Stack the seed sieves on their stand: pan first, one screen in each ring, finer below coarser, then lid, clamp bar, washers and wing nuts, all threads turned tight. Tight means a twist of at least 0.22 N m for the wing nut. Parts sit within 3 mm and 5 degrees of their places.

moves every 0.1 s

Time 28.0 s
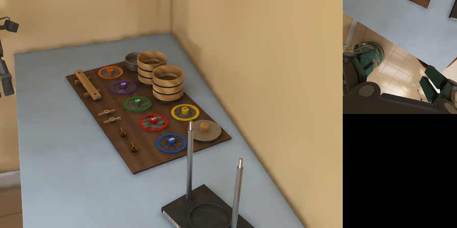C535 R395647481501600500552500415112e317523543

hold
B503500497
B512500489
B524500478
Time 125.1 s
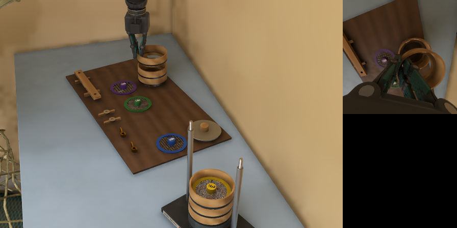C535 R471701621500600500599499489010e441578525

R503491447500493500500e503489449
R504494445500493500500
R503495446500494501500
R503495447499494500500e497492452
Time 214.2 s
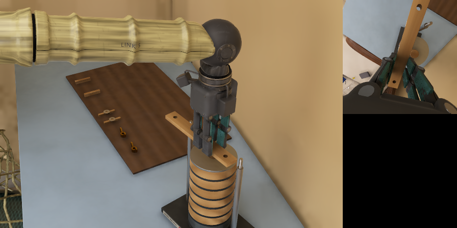C535 R521656437499600500580501560027e404582411

R520498493
R510499498
hold
hold
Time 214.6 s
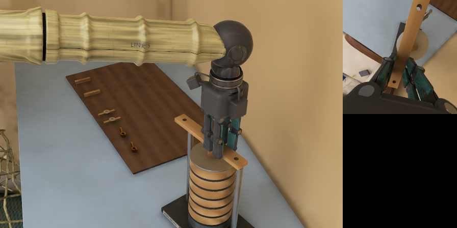C535 R525656436500600500580500560027e408583414

hold
hold
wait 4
R500499502
hold
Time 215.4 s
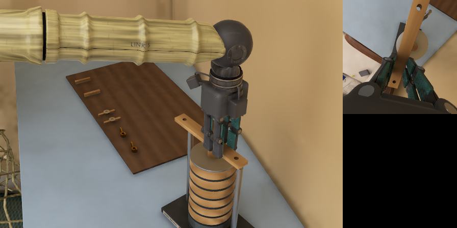C535 R525656436500600500580500560027e408583414

hold
hold
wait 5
R504501510
R509503519
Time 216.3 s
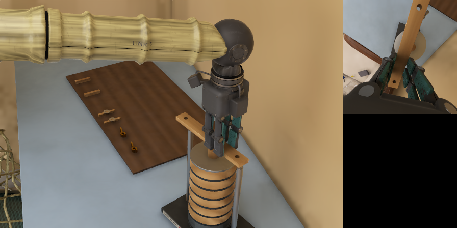C535 R526656438500600500580500560027e409583415

R510505519
R506506512
R502505505
R500505501
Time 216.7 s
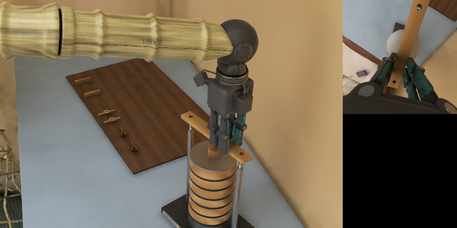C535 R529659443500600500580500560027e413583418

R500506501
R500506501
hold
R499500501
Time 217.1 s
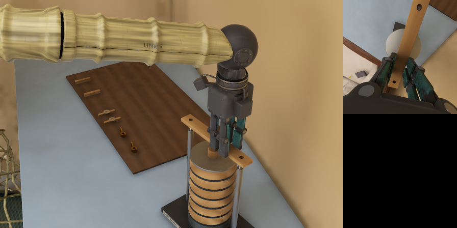C535 R529661443500600500580500560027e413584418

R499499501
hold
R500500501
R500506501
R499512501e501508496
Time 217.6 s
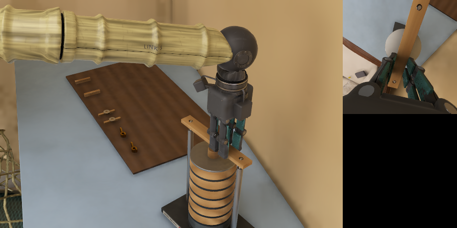C535 R529663443500600500580500560027e413584418

R499512500
R500508500500500499515
hold
hold
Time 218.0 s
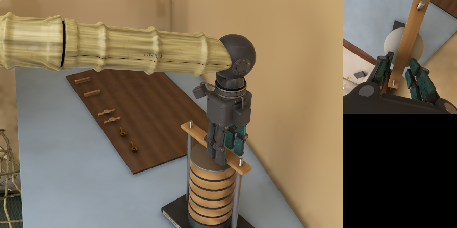C535 R529666443500600500580500560042e413586417

R499499501
R499499500
R500492500
R499484502500499500490
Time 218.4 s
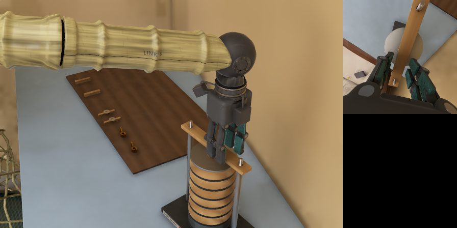C535 R529664443500600500580500560042e413586417

R493478509500496500500
R486477516500493500500
R476481526500489500500
R467487535500486501500
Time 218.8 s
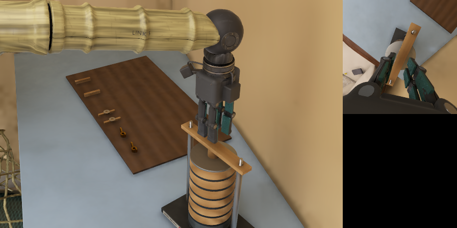C535 R521656451501600500572500570032e409581416

R463492540500485501500e484493490
R463496541500485500500
R463502541501485500500
R464506541501485501500
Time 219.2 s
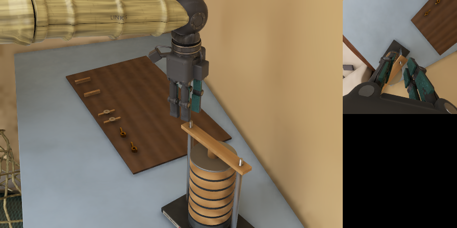C535 R506655469501600500554500584032e402577412

R467514541500485501500
R470521541500485501500e503503501
R473526541501485501500
R474528540501485501500
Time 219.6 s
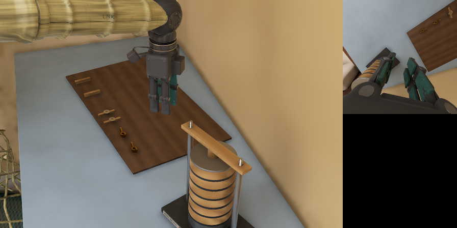C535 R495663485501600499536500593032e403577413

R475528541501485500500
R476529541501485500500e515505510
R476529540501485501500e517506512
R476530539501485501500e519506515
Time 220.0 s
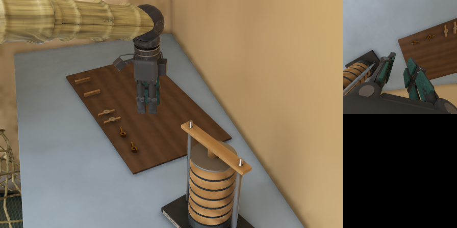C535 R484678505500600500511500599032e409578418

R476529540501485500500e520505518
R476528540500485500500e521505520
R475529540500486500500
R476529539501486500500
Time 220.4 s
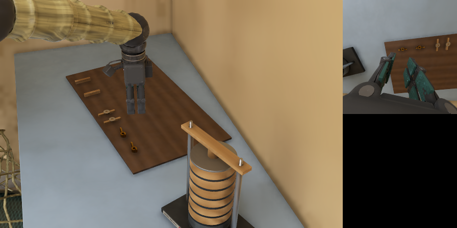C535 R473691522500600499489501599032e419580428

R476529539501485500500
R477529539501485500500e524510528
R477528540501485500500e525513531
R476529539501486500500e524511533
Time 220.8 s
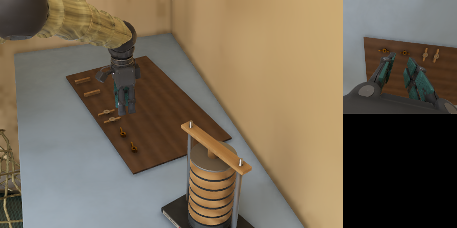C535 R464703540500600500467500594032e430583441

R476529539501486500500e524511537
R476528538500487500500e523513538
R478527535500492500500
R481524530501497500500
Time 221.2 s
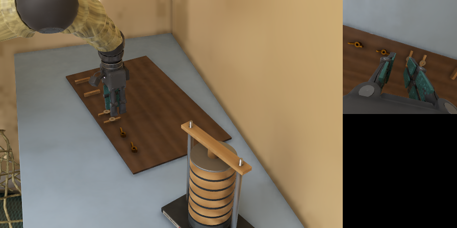C535 R455716556500600499453501588032e440588457

R486517523
R490512514
R495506507
hold
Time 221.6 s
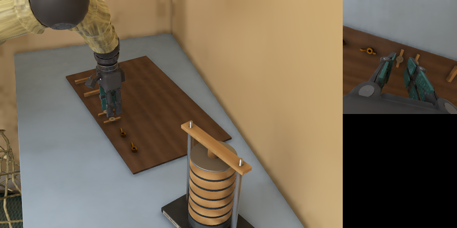C535 R451720561501600500453500588032e444590466

hold
hold
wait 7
R500500499
hold
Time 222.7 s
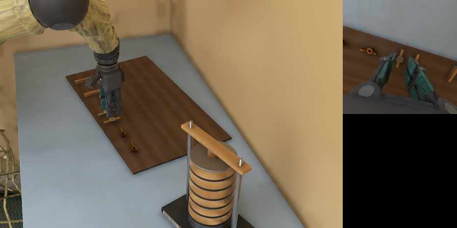C535 R451720561500600500453500588032e444590466

hold
hold
R500513500e505511502
R500525500499500501500e509518506
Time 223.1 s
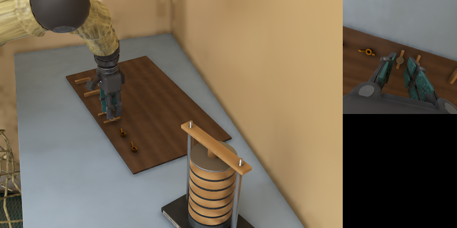C535 R451724561500600500453500588032e445592466

R500523499
R500512500
hold
hold
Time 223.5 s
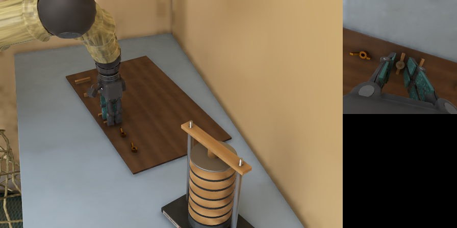C535 R451729561499600499453500588032e447596468

R500500500500500499468
hold
R500500501500500500500
hold
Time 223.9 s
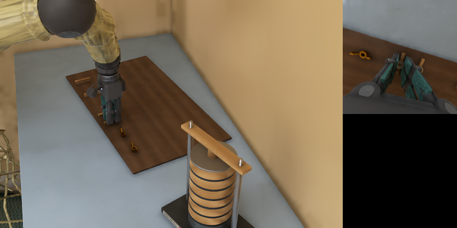C535 R451729561500600500453500588017e447596468

R500500500
hold
hold
R500492500
R501483499
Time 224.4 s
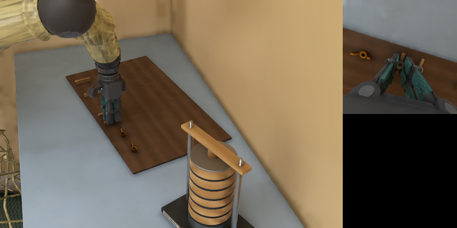C535 R451728561500600500453500588017e446595468

R505472492500504500500e490485482
R509466484500508500500e485483472
R515465473500511500500e481483465
R520468466500513501500
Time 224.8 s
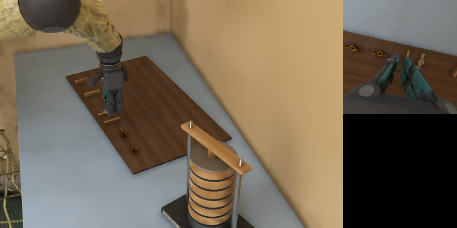C535 R455714554500600500462500593017e440587457

R523470463500514501500
R523471463499514500500
R522471463499514500500e476490465
R523471463499514500500e476493466
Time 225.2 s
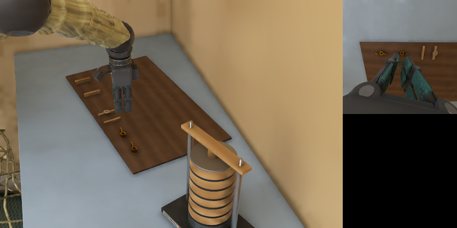C535 R464701537500600501483499598017e429582440

R524472462499514500500e477494469
R524472462499514500500e477493472
R523472462499514500500e478495474
R523472462499514500500
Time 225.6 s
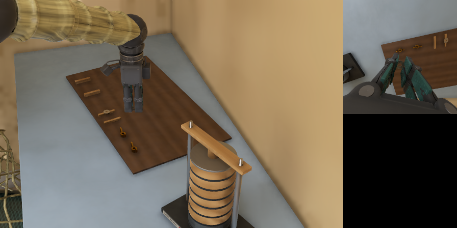C535 R474689520500600500504500600017e418580427

R523472463499514500500
R523472463499513500500
R524471463499513500500
R523471462499514500500e483498484
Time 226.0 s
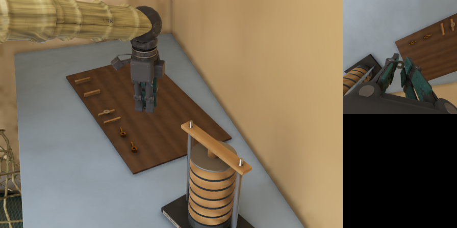C535 R484676503499600500524500597017e409577419

R523472462499514499500e485500485
R524473462500514499500
R525473462500514500500
R525474463499513500500
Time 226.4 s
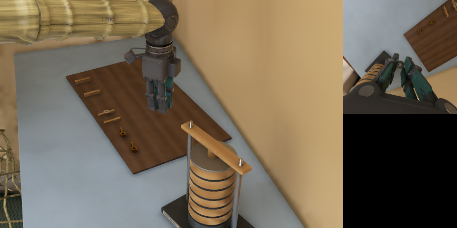C535 R494664485500600501545499589017e403577413

R525480466499509500500
R524487470499504500500e500504498
R519494478e502506498
R513498486
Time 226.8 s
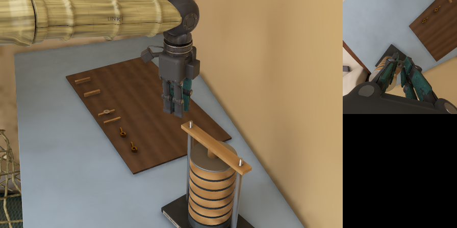C535 R503658472499600501552500585017e402578412

R506499494
hold
R500500501
hold
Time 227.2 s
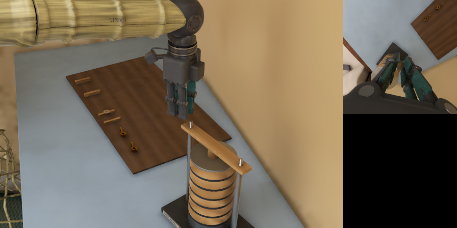C535 R505658470500600500552500585017e402578412

hold
hold
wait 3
R499499501
R499499502
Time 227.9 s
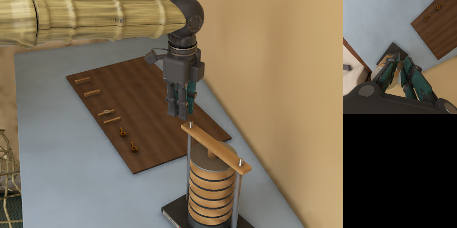C535 R505658470500600500552500585017e402578412

hold
hold
hold
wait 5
R508502496
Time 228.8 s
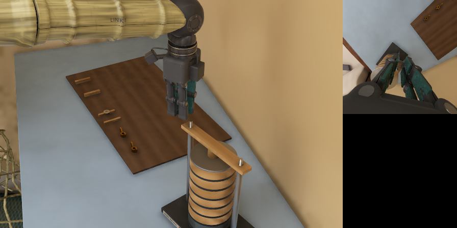C535 R505658471500600500552500585017e402578412

R516504491500501499500
R515505492
R509505495
R504504498
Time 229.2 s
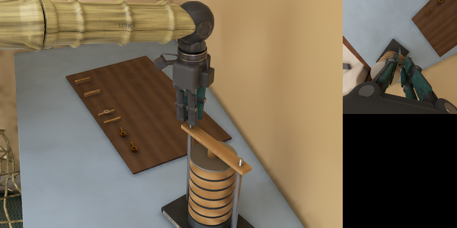C535 R511660467500600500553500585017e405579414

R501504500
R500505501
R500505501
R500503501
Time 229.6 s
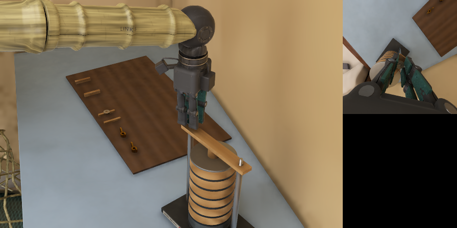C535 R511662467500600500553500585017e406580414

hold
hold
R499499500
hold
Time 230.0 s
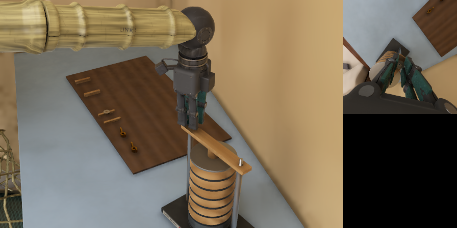C535 R511662467500600500553500585017e406580414

hold
R500503501
R500507501500500500514
hold
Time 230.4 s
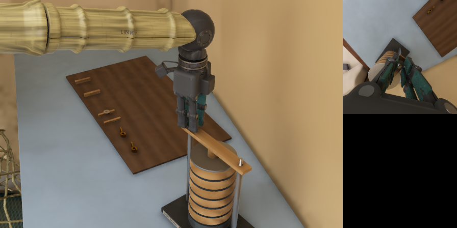C535 R511664467500600500553500585017e406581414

hold
hold
hold
R500500501
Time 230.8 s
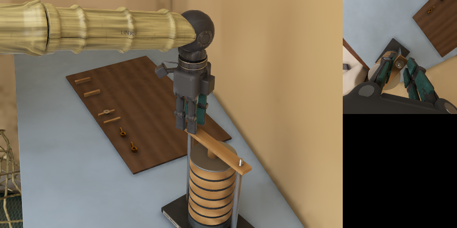C535 R511664467500600500553500585031e406581414

R500499501
R500490500
R499481502500499500500e497496500
R494477509500497500500e496494500
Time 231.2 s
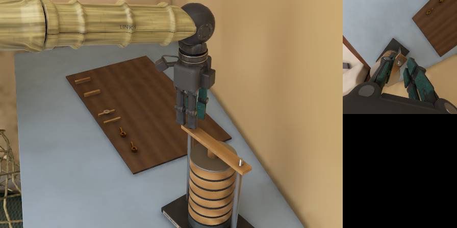C535 R511659467500600500552499586031e406580414

R487480517500494500500e495492501
R479491529499490500500e496492502
R472503539500487500500e499495503
R471514543500486500500e503497504
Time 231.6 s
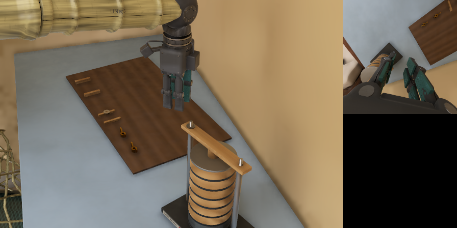C535 R501657481501600500537500593031e404577414

R472523543500487501500e507500506
R473527542500487501500e510502508
R473528542501487500500e511503509
R472528541501488500500e513502512
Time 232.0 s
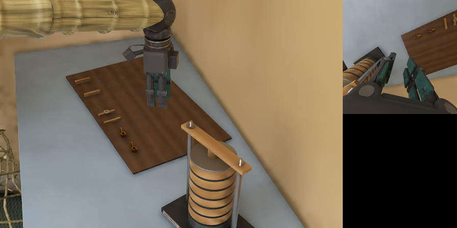C535 R490669500501600500519500598031e408577418

R472528541501488500500e515502514
R473528541501487500500e517503517
R474529541500487501500e519504519
R474528541500488501500e521505522
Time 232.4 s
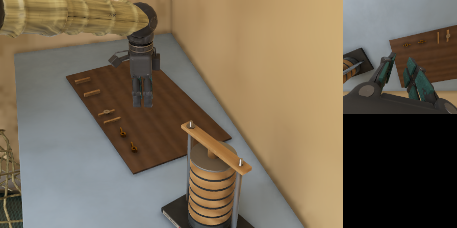C535 R479682518500600499500501600031e415577425

R473528541501488500500
R473528541501487500500
R473528541501487500500
R474528541501488500500e523508530
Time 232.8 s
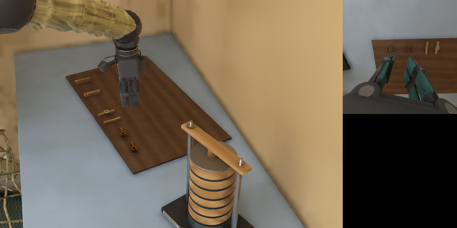C535 R468694536500600500480501598031e425578438

R473528541501488500500e524510532
R473528540501487500500e524510536
R473528540500487500500e523510539
R474528541500488500500e523513542
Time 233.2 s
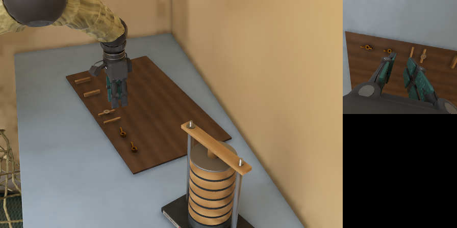C535 R458705552500600499464501593031e436582454

R474528541501488500500
R476527537501492500500
R478524532501496500500
R484518523e511512527
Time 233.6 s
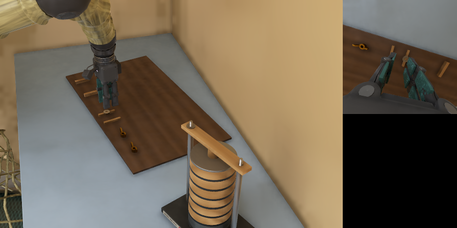C535 R447718570500600500452500588031e445587473

R490512515
R495506507
hold
hold
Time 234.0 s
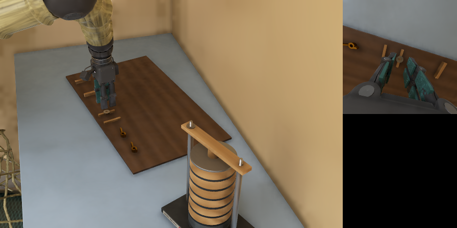C535 R445720573500600500453500588031e447590477

hold
hold
hold
R500500500
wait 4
R500500500
hold
hold
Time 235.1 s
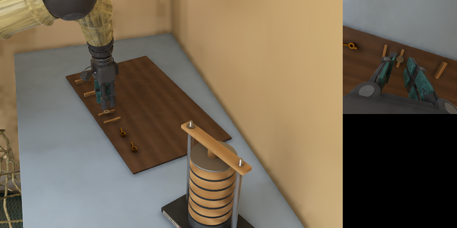C535 R445721572500600500453500588031e447590477

R500513499
R499524499
R499522500499500501500
R500512500e504510503
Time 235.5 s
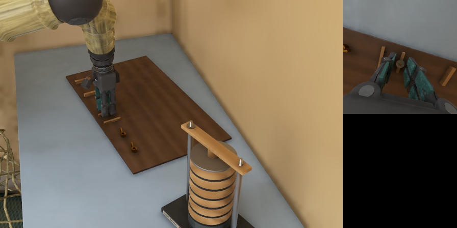C535 R445728572499600499453500588031e449594480

R500504500
hold
hold
R500500501500500500469
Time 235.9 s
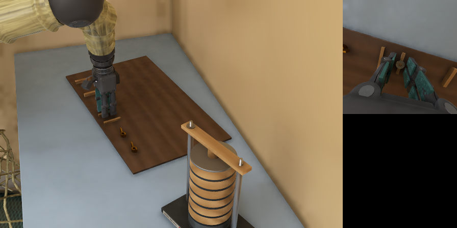C535 R445729572500600499453500588031e449595480

hold
hold
hold
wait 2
R500492500
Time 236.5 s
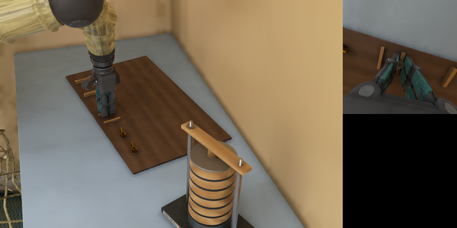C535 R445729572499600500453500588017e449595480

R501483498
R505472491500502500500e490482481
R511466483500505500500e487482470
R518465472500508500500e483482461
